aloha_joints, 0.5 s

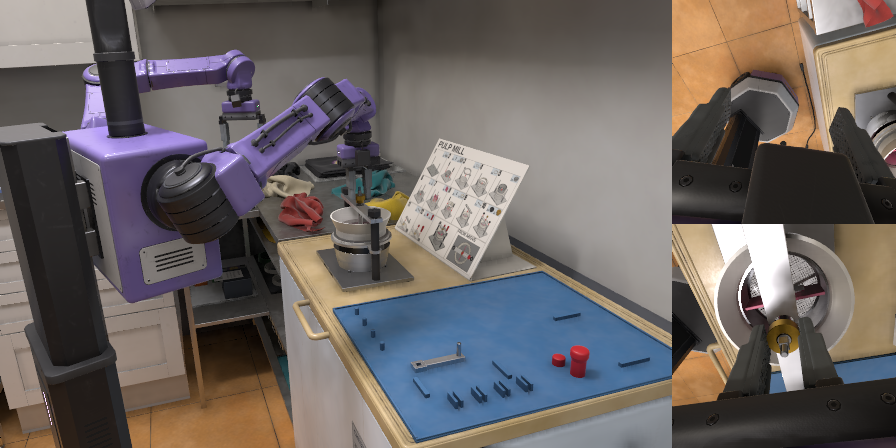R joints 115 -5 55 52 103 96 -53, 588 23 198, 0 -1 -100, 93 -36 0, 28. L joints 158 60 32 99 82 112 -148, 470 381 291, 0 0 -100, 71 -71 0, 94. Torso joints 688. Base. Camera -233 -1010 567, 55 77 -32, 80 -60 -5
[2.755, 1.049, 0.551, 1.732, 1.428, 1.948, -2.579, 1.00, 2.000, -0.091, 0.962, 0.899, 1.800, 1.683, -0.925, 0.30, 0.688, 0.000, 0.000, 0.000]

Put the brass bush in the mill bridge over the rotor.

[2.754, 1.049, 0.552, 1.733, 1.428, 1.947, -2.578, 1.00, 1.986, -0.098, 0.929, 0.911, 1.837, 1.629, -0.903, 0.00, 0.689, 0.000, 0.000, 0.000]
